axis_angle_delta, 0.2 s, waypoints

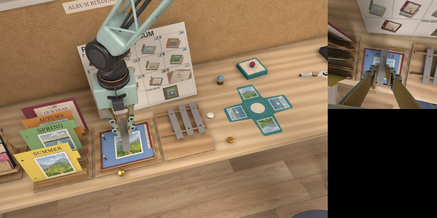R 746 -501 76, 11 0 -99, -99 -2 -11, 24. Base. Camera 634 46 778, -5 -65 -76, -98 19 -11

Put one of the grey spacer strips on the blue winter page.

position: 5.4 0.9 -0.6; rotation: 0.01 -0.99 -0.12 4.1; gripper: 2.0
base: 0.1 0.0 0.0
